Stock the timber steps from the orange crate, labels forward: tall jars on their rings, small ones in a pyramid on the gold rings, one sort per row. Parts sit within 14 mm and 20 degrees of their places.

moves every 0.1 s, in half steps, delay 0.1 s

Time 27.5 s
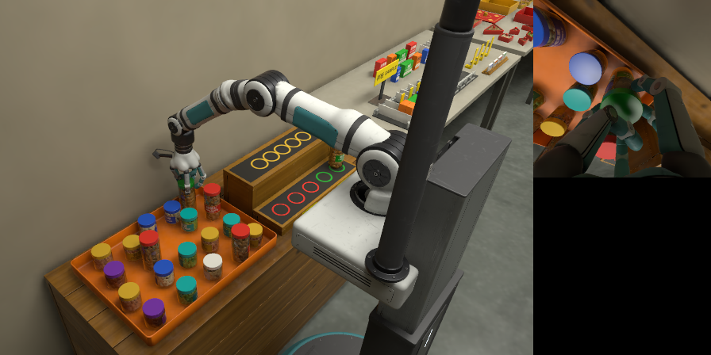C537 R436752567500600500585500552048t500528600i535488649m521527647r480527646l467488648e504634516

R501408502500472500500
R503386501500458500500
R502382499500452500500
R507390501497452499500
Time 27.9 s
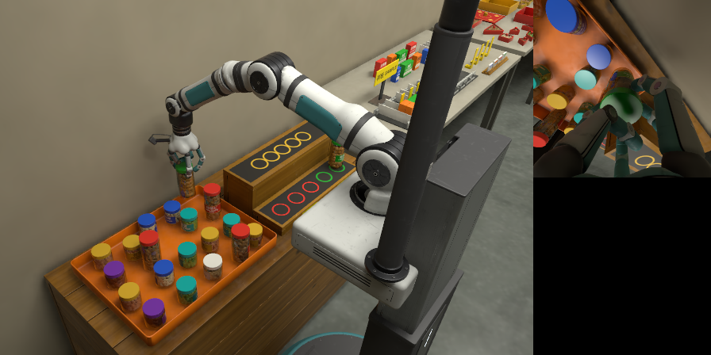C537 R436732567500600500570500571048t500528600i535488649m521527647r480527646l467488648e507621514

R519406505497454499500
R538422515500456500500
R571436524500448500500
R597442533500440500500
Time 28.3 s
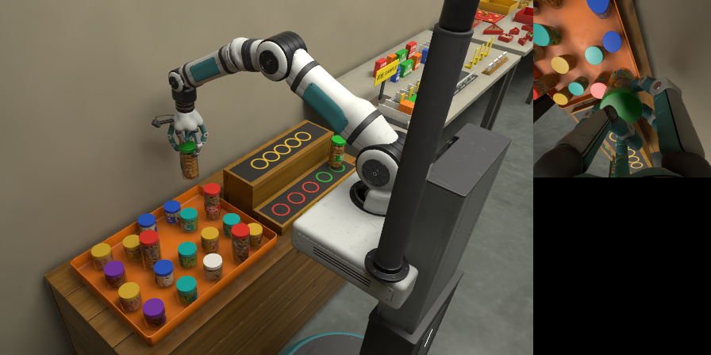C537 R441713569500600500540500592048t500528600i535488649m521527647r480527646l467487648e512607512

R611452538500434500500
R617460540499432498500
R617468540499430498500
R617474540499430498500
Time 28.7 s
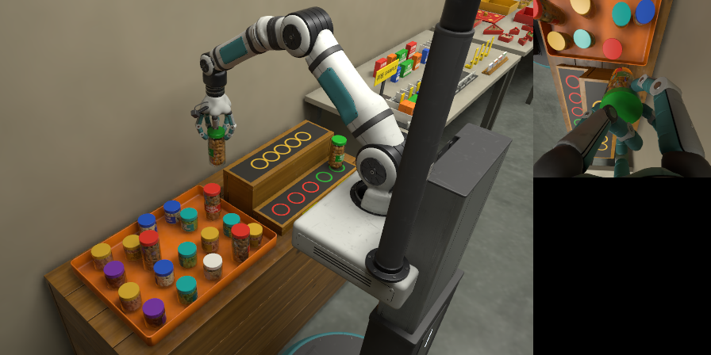C537 R466703578500600500490500600047t500528600i535488649m521527647r480527646l467487648e526592513

R619480541502428499500
R619482541502428499500
R619486541499428498500
R619492541499426498500
